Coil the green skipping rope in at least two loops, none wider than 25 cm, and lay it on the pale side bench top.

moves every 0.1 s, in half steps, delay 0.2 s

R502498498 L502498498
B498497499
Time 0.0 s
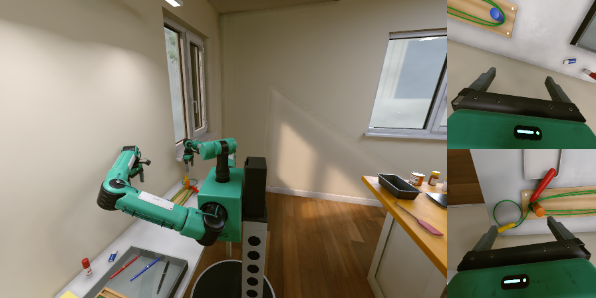C518 R430660604501600500483500401110e513632633 L370639496501600499484499401110e395595407

B493490497
B486480494
B478471490
B472463487
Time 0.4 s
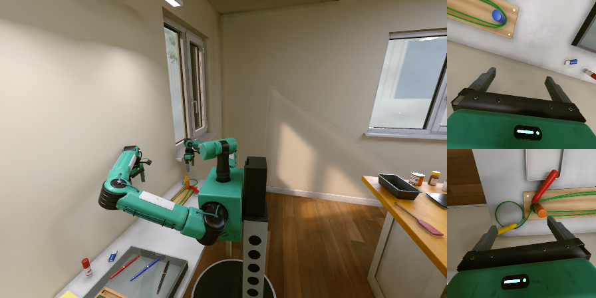C518 R436660610501600500482500402110e518633637 L375639503501600499482500402110e398595412

B467456485
B465452484
B462449483
B462448482
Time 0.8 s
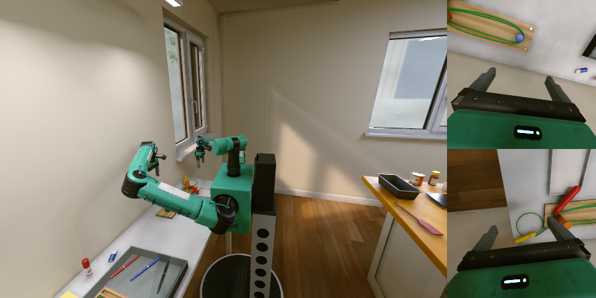C518 R458660627501600500478500402110e542633652 L392639523501600499478499402110e412595433

B462449482
B465453484
B469459486
B475466488
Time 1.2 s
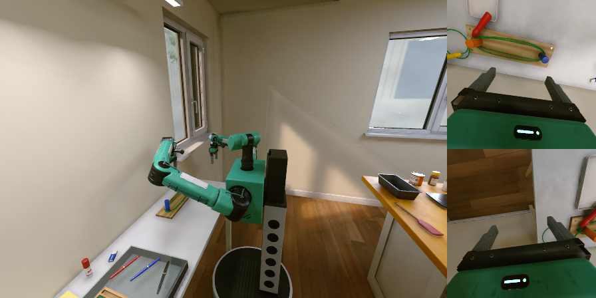C518 R486660649500600499473499404110e571632669 L415639548500600499473499404110e430595457

B481474491
B488483494
hold
hold
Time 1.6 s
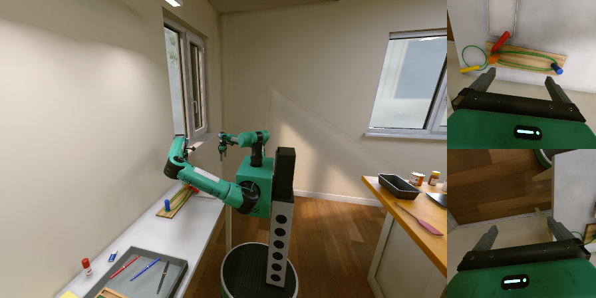C518 R501660660501600499470500404110e587632677 L428639561500600499471499404110e440595469

hold
hold
hold
R489496489500528504460 L509504474500476502460
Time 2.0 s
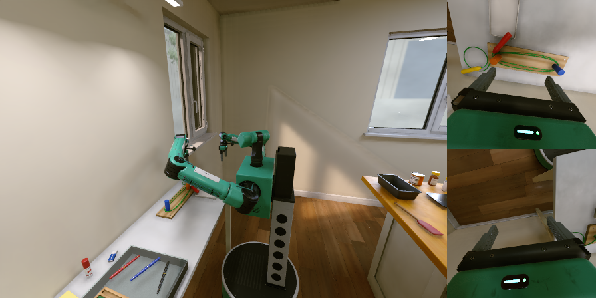C518 R501660659501600500470500404110e587632677 L427639561501600499471499404110e440595469

R469494474502560508460 L509512443502450502460
R456492462502580510460 L512516419502430500460
R452492458498592510460 L516518409502416500463e510484415
R450494460497598512473 L519520405500408500500e515482407
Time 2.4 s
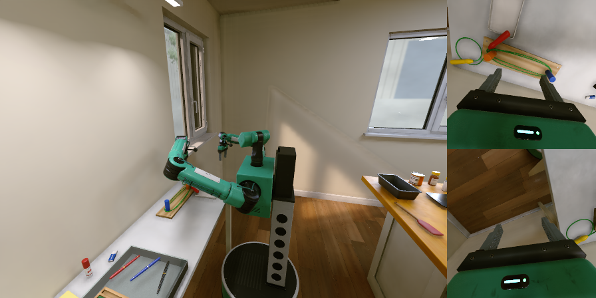C518 R495659655496600501438499422069e584628678 L429641551500600500502500400067e440594459

R450494460495600512500 L521522401500406498500e519486407
R450492458493600512500 L521524399500404498500e525490405
R448492457491602514500 L519522399500404500500e529494406
R448492457489602515500e452472496 L521520399500404500500e534496408
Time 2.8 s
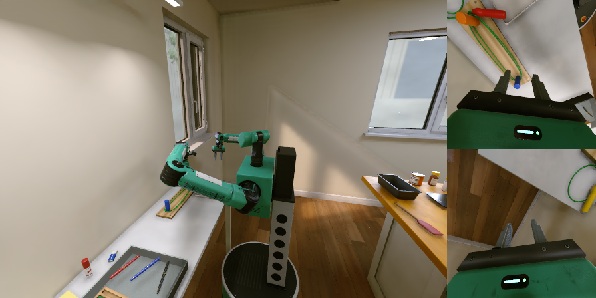C518 R484658647490599503402491484042e576618677 L433647530500600500566500425048e445591438

R450492458489600515500e448480499 L521522399500404498500e538498408
R450494460487600515500e450472494 L519522401500404498500e542504410
R448492459485600517500e451462488 L519522401500404500500e544510410
R448492459483600517500e451460486 L521522397500404500500e548516410
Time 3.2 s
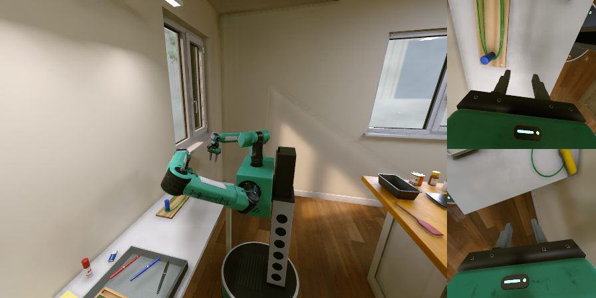C518 R473657638483598505419483557042e565611676 L438652509500600500599500487048e454590417

R450492458481600517500e451460484 L521522399500404500500e552522411
R450492458479598517500e451462480 L519522401500404498500e554530415
R448492459477600519500e449462478 L519522401500406498500e556538415
R448494461477598519500e449464478 L518520411500414500500e546556424
